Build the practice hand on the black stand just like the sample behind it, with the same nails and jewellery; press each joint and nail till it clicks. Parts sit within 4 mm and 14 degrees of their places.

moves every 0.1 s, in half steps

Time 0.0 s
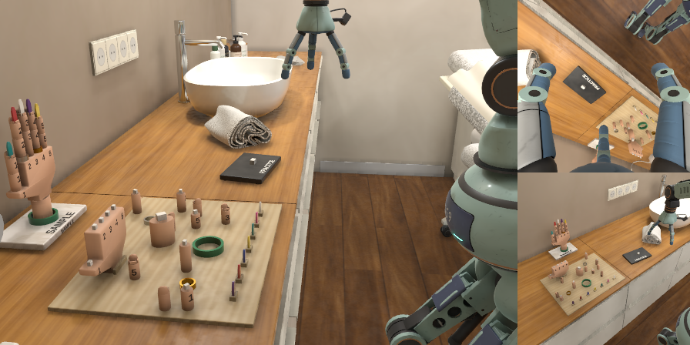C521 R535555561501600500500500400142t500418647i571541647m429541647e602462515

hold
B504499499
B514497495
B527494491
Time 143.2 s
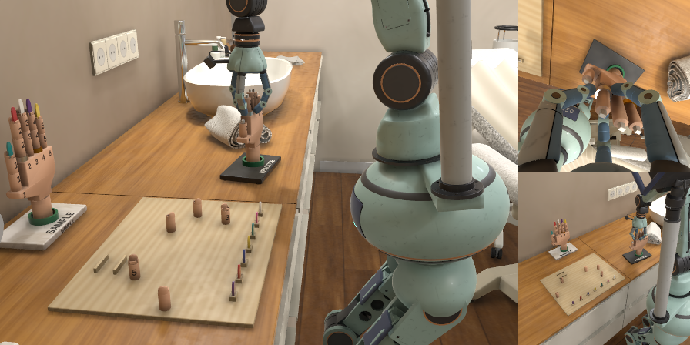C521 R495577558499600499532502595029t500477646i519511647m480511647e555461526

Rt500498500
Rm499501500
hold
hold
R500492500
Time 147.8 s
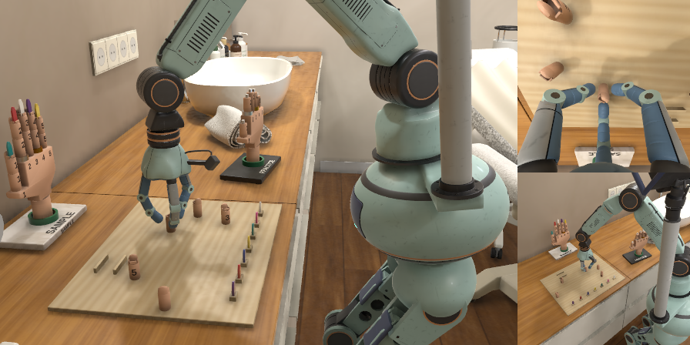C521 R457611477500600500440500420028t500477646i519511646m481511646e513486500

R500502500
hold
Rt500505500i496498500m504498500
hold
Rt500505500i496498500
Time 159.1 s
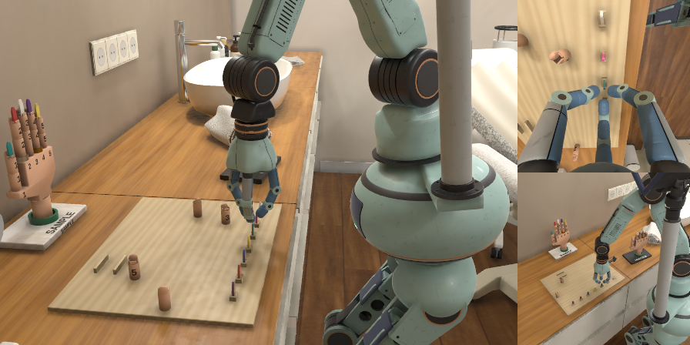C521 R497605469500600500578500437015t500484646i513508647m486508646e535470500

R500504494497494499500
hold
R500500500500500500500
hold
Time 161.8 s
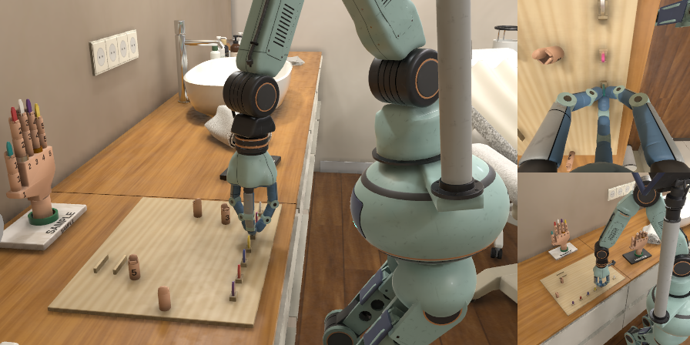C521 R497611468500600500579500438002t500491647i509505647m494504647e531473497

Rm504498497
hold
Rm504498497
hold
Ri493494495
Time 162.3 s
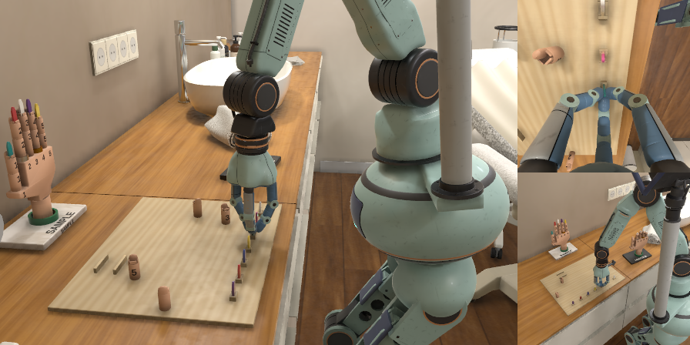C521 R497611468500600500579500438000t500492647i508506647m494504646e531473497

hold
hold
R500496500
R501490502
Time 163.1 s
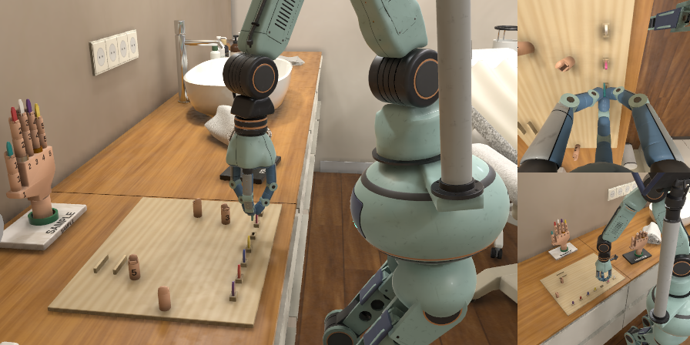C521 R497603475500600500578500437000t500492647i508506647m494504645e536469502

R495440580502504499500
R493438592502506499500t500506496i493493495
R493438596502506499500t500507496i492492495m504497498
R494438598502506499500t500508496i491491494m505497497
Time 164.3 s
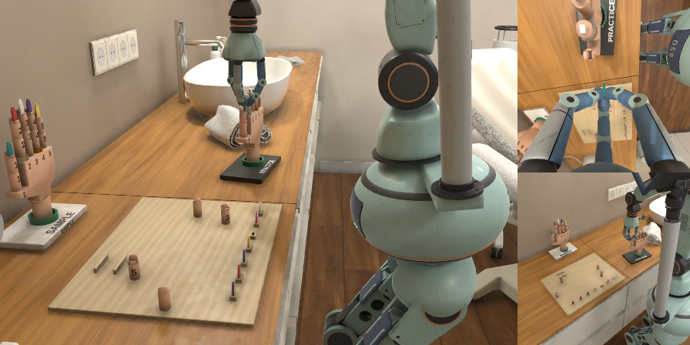C521 R493566538499600499567500426000t500492647i508505647m495503645e565458520

R493482572502502499500
R495492554502502499500
R498500536
R500502520t500507496i493492495m503499499
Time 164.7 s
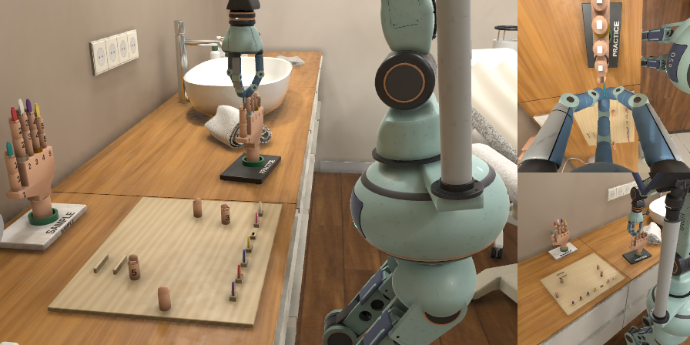C521 R492564549500600499567500426000t500492647i508505647m495503645e563459521

R499502507t500506497i494493496m501500500
hold
Rm502499499
hold
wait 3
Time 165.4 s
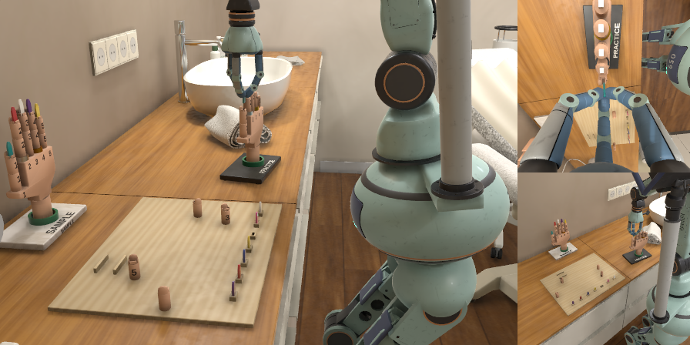C521 R492565549500600500567500426000t500492647i508505647m494504646e562459521

R499500503500502500500
R499502503497502499500
R498506501
R498508501496502500500
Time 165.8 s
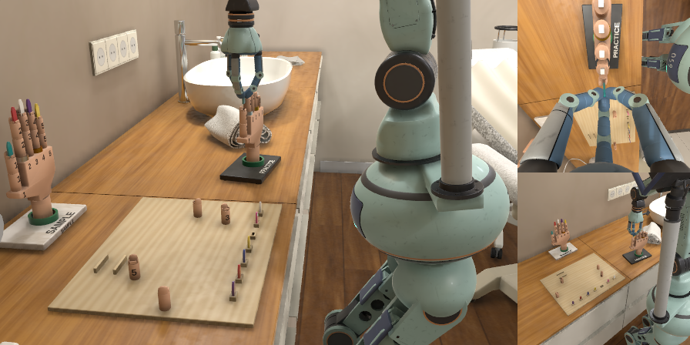C521 R492565550500600498566499425000t500492647i508505647m494504646e561459522

R498510501495502498500
R498512501496502500500
R498514501
R500514500
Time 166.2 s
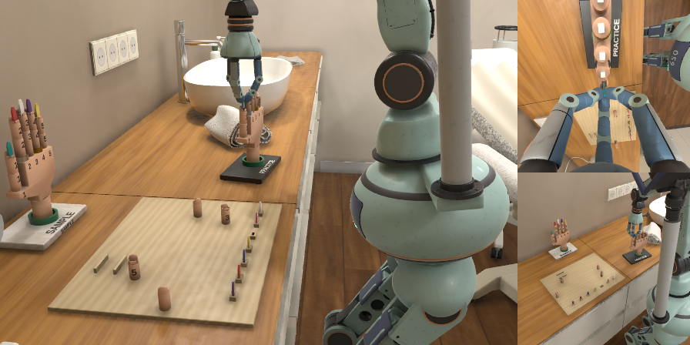C521 R492568550501600496565496424000t500492647i508505647m494504646e559459523

R500510500
R500506500
hold
R500502500
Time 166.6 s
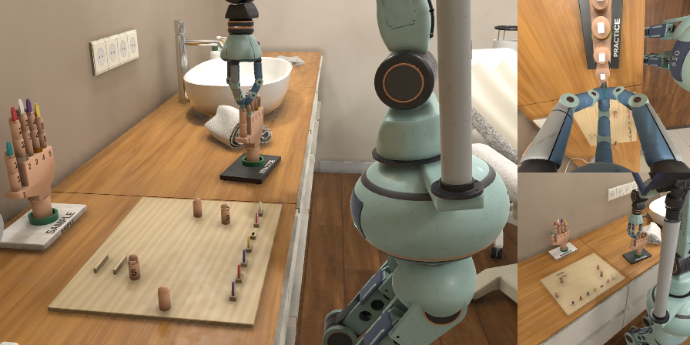C521 R492569550500600496565496424000t500492647i508505647m494504646e558459523

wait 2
R500498500t500507496i493492495
R500496500
R500492500
R500488500
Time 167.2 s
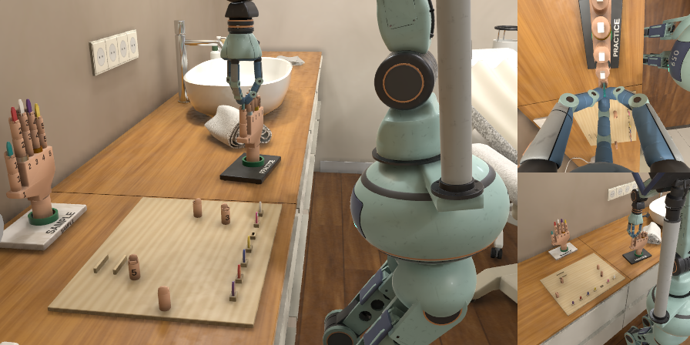C521 R492569550500600496565496424000t500493647i508505647m494504646e559459523

R500484500
R500482500
R500486500499500498500
R500492500
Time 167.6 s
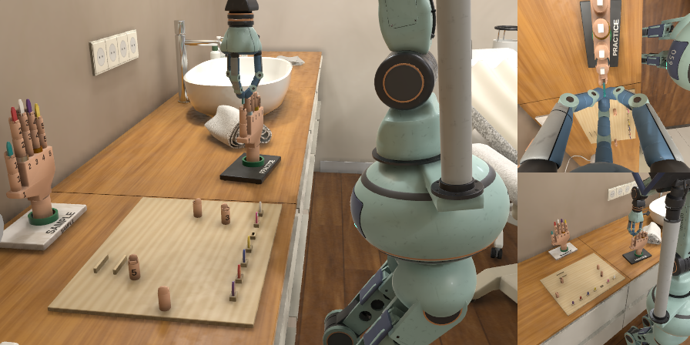C521 R492565550501600496565496424000t500493647i508505647m494504646e560459522

hold
R500498500
hold
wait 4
R500502500
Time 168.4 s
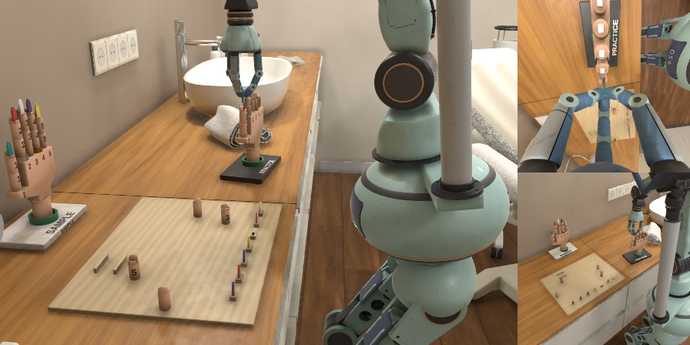C521 R492564550501600495565496424000t500493647i508505647m494504646e560459522

R500504500500498500500
R499506498
R499508498499496498500
R500512500
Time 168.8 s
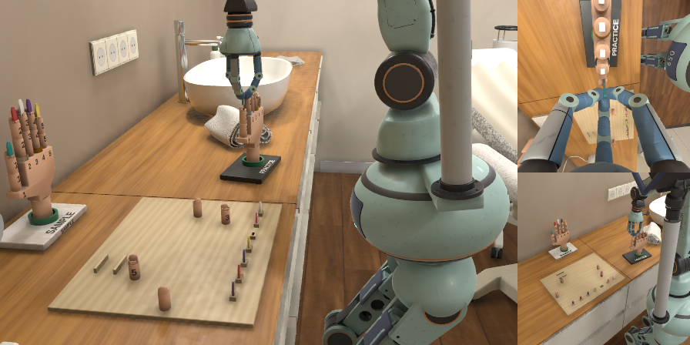C521 R492566549502600495567495426000t500493647i508505647m494504646e559459523

R498514501497498499500
R500514500
R500512500
R500510500
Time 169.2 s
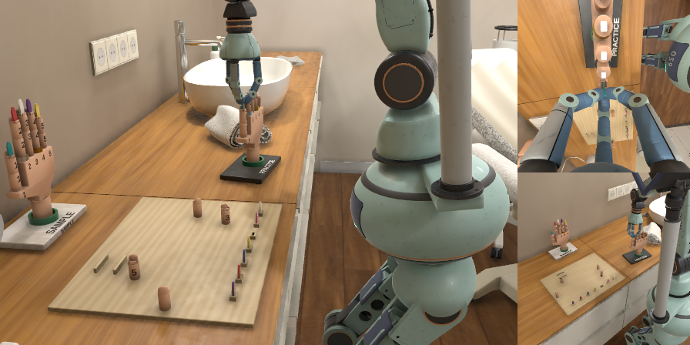C521 R492569549502600494567494426000t500493647i508505647m494504646e557460523

R500508500
hold
Ri492491495
Ri492491494m504499498
Rt501508496i491490494m504498498
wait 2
R500500500
R500496500
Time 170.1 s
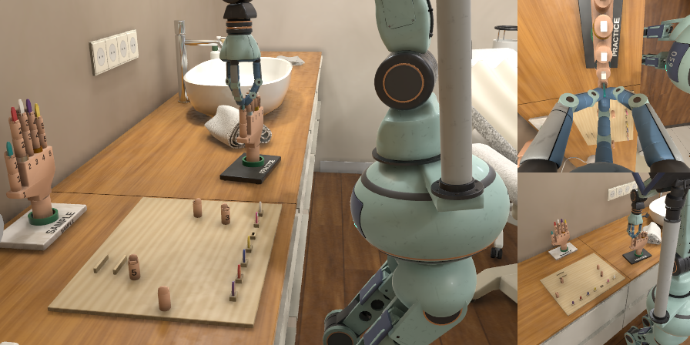C521 R492569549502600494567494426000t500493646i508505647m494504646e557460524

R500492500
R500488500t501507496i492491494m502499499
R500484500
R500484500
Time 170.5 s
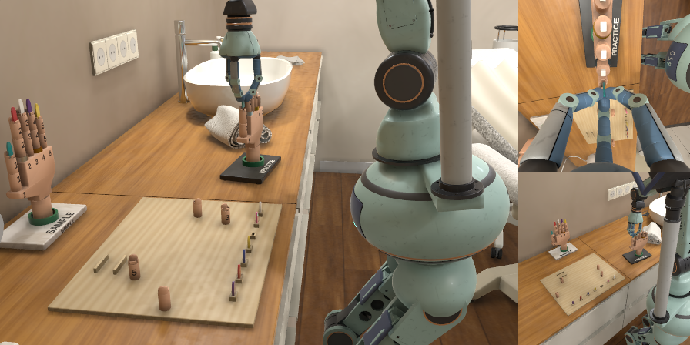C521 R492567549502600494567494426000t500492647i508505647m494504646e558459523

R500488500
R500490500
hold
hold
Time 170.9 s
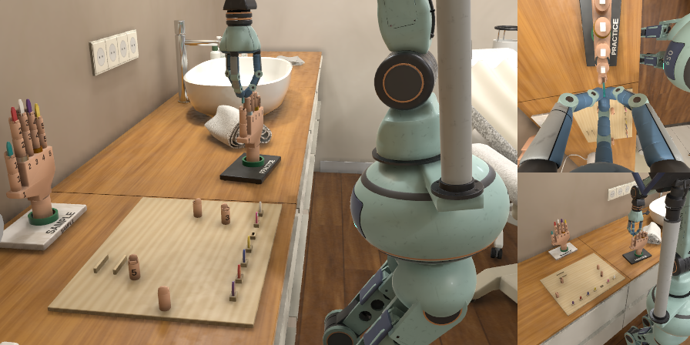C521 R492565549502600494567494426000t500492646i508505647m494504646e559459523

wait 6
R500502500
R500506500
R500508500
R500510500
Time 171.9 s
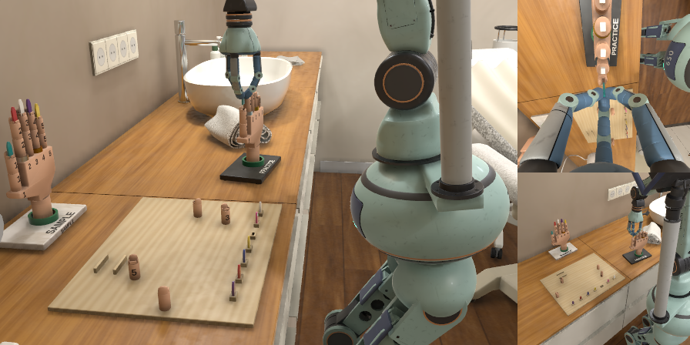C521 R492566549502600494567494426000t500492646i508505647m494504646e559459523

R501514502
R500514500
R500512500
R500510500
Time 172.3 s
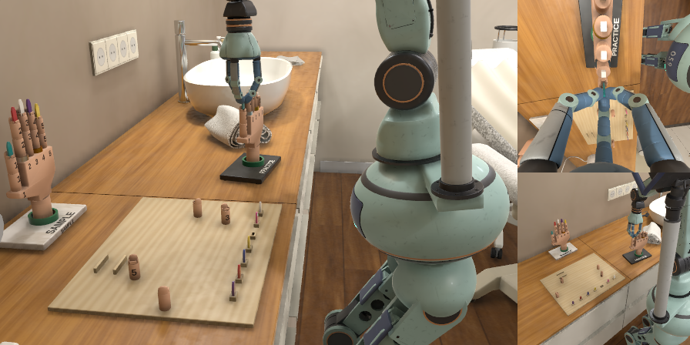C521 R492569549502600494567494426000t500492646i508505647m494504646e557460523

R500506500
R500502500
hold
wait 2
R500496500
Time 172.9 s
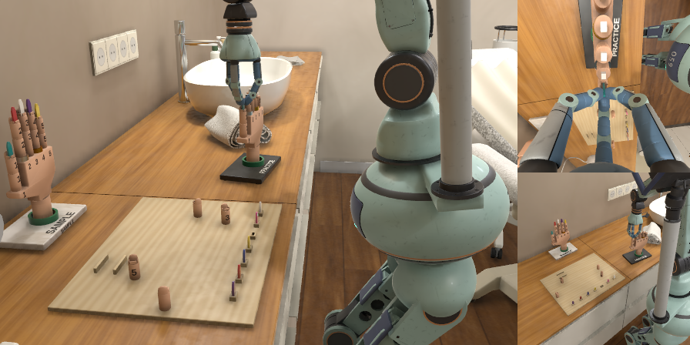C521 R492569550502600494567494426000t500492646i508505647m494504646e557460524

R500490500
R500486500
R500486500
R500486500
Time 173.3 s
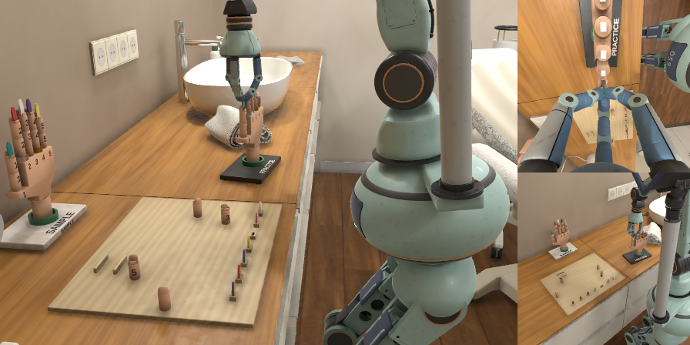C521 R492567549502600494567494426000t500492646i508505647m494504646e558459523

R500486500
R500490500
hold
R500498500
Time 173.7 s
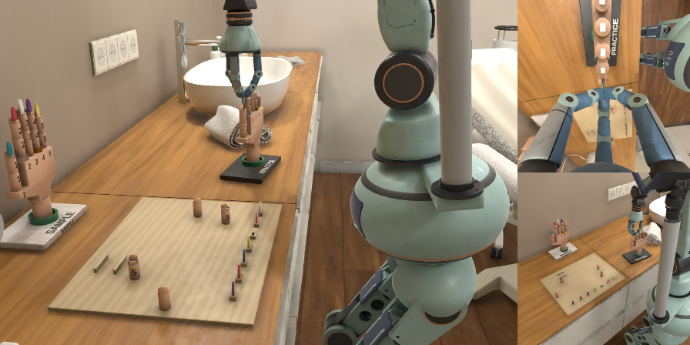C521 R492565549502600494567494426000t500492646i508505647m494504646e559459523

hold
hold
Rt501507497i492492494m501498499
hold
hold
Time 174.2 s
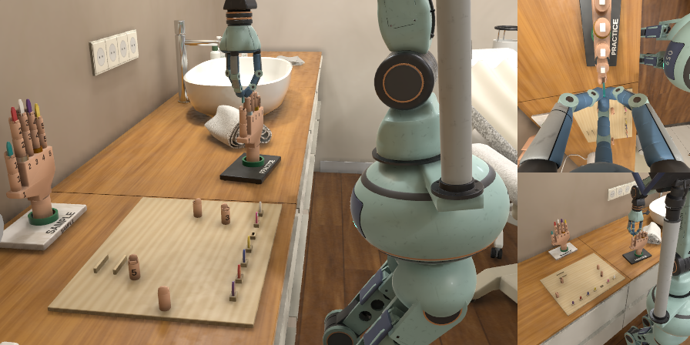C521 R492564549502600494567494426000t500492647i507505647m494503646e559459523

R500502500498498501500
R500504500
R500506500
R500508500499500498500
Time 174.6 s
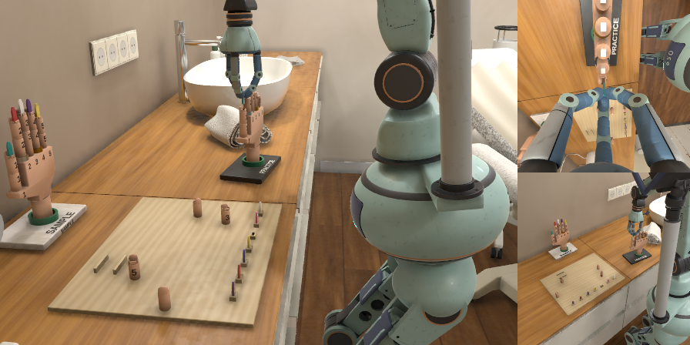C521 R492565549502600493568494427000t500492647i507505647m494503646e559459523

R500510500
R498514501
R500514500500498500500
R500512500
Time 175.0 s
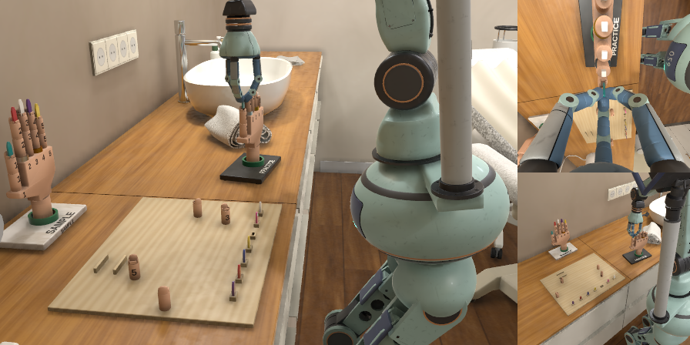C521 R492568549503600493568493427000t500492647i507505647m494503646e557460524

R500510500
R500506500
hold
hold
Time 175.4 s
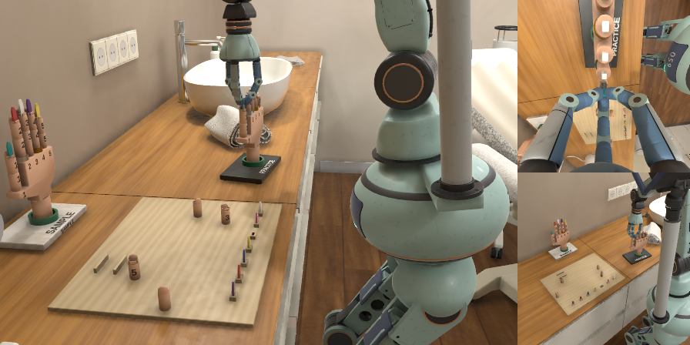C521 R492569549503600493568493427000t500492647i507505647m494503646e557460524

R500502500
hold
Rm503500499
Rt501508496i492491494m503499499
Ri491491494
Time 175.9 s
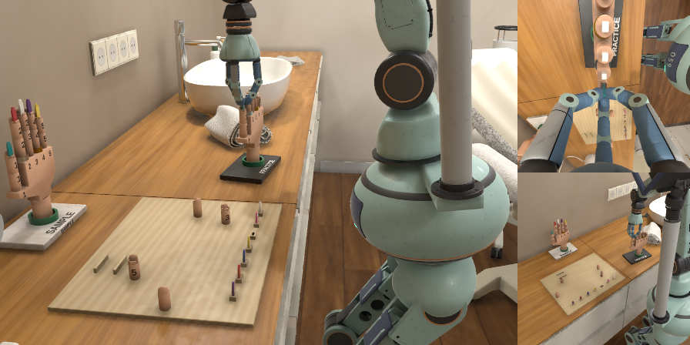C521 R492569549503600493568493427000t500492647i507505647m494504646e556460524

R500498500
R500496500
R500492500
R500488500
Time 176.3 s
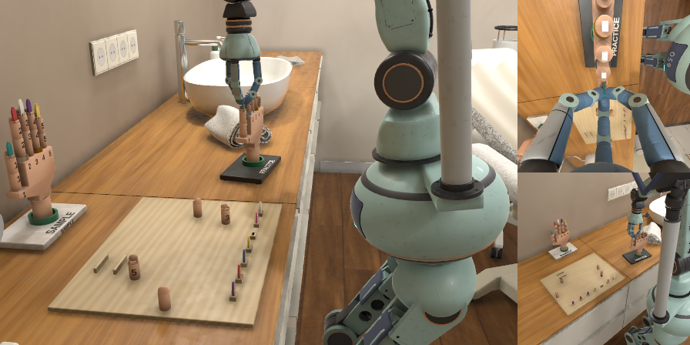C521 R492568549503600493568493427000t500492647i508505647m494504646e557460524

R500484500
R500484500
R500486500
R500492500
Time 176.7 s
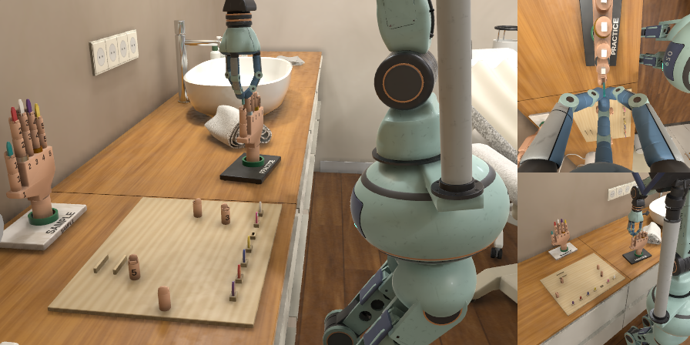C521 R492565549503600493568493427000t500492647i508505647m494504646e559459523

R500496500
hold
hold
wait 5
R501502502501502502500
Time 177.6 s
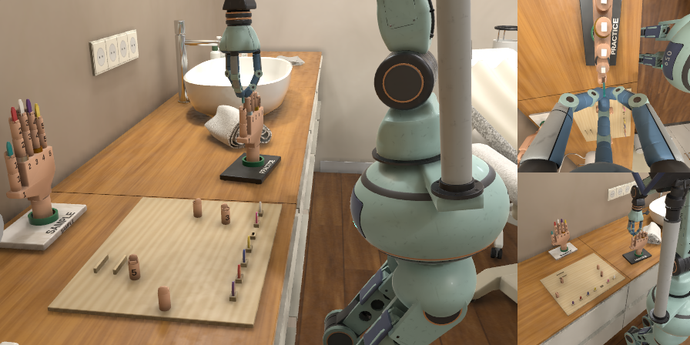C521 R492565549503600493568493427000t500492647i508505647m494504646e559459523

R501506502
R500508500499502503500
R500512500
R500514500
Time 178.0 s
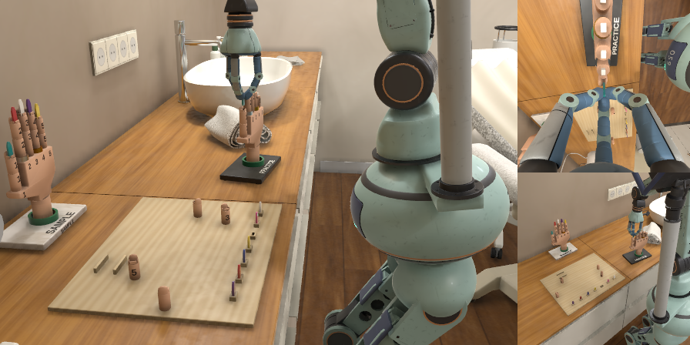C521 R492566550501600493567494426000t500492647i508505647m494504646e559459523

R500514500501500502500
R500512500
R500508500
R500506500
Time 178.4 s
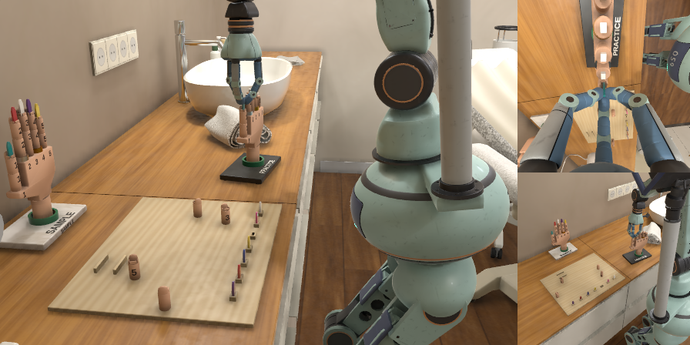C521 R492569550500600493567494426000t500492647i508505647m494504646e558460523

hold
hold
hold
R500500500
R500496500
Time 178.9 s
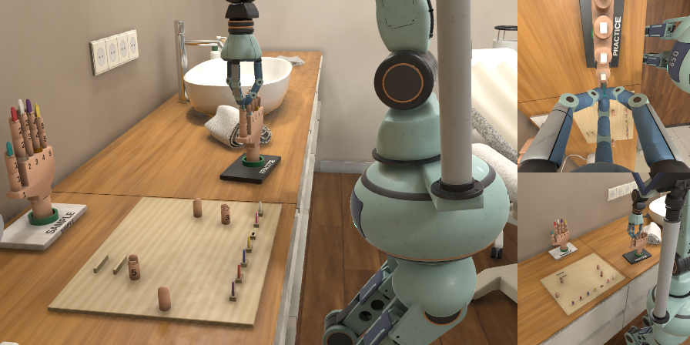C521 R492569550500600493567494426000t500492647i508505647m494504646e558460523

R500490500
R500486500
R500484500
R500484500
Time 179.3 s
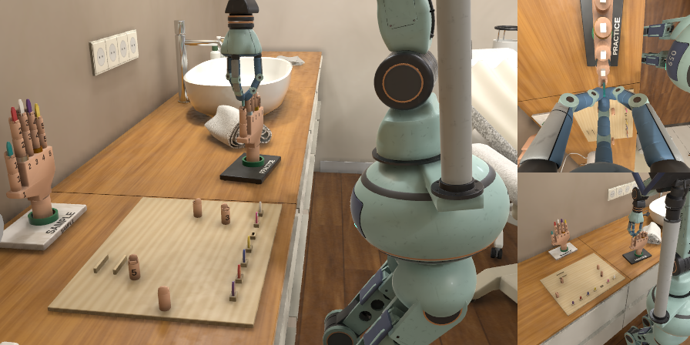C521 R492566550500600493567495426000t500492647i508505647m494504646e559459523

R500488500
R500492500
hold
R500498500
Rt501509495i492490494
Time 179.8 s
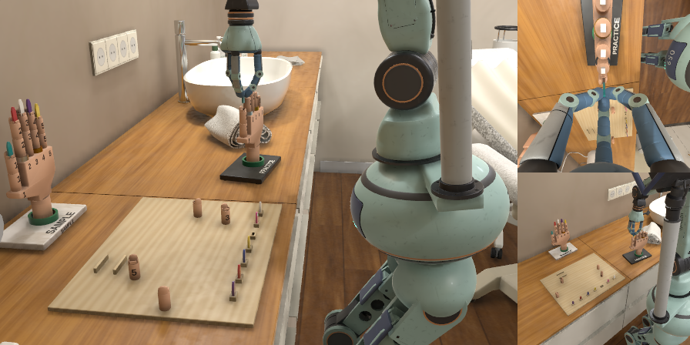C521 R492565550500600493567494426000t500492647i508505647m494504646e560459522

hold
hold
hold
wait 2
R499504498
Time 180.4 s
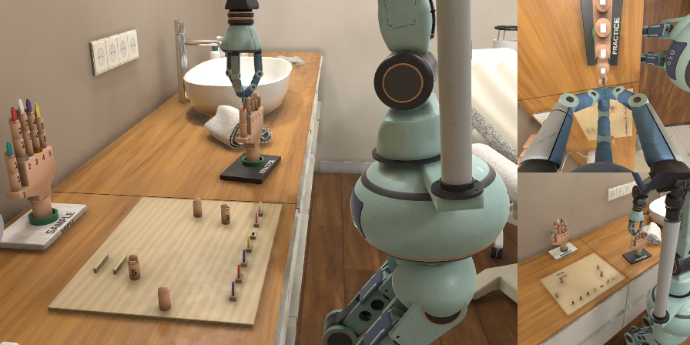C521 R492565550500600493567495426000t500493647i508505647m494504646e560459522

R499506498
R500508500499500498500
R500512500
R500514500
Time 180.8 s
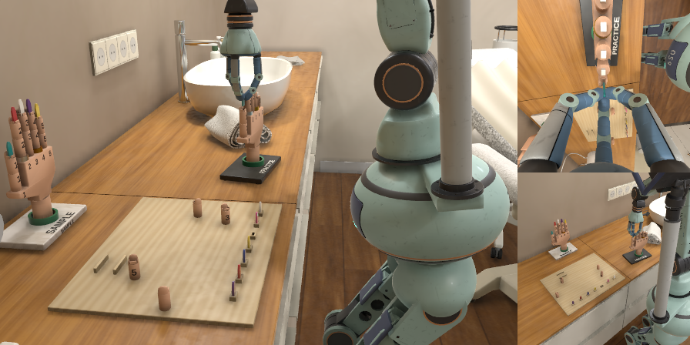C521 R492567549501600493567494426000t500493647i508505647m494504646e559459523

R500514500
R500512500
R500510500
R500506500
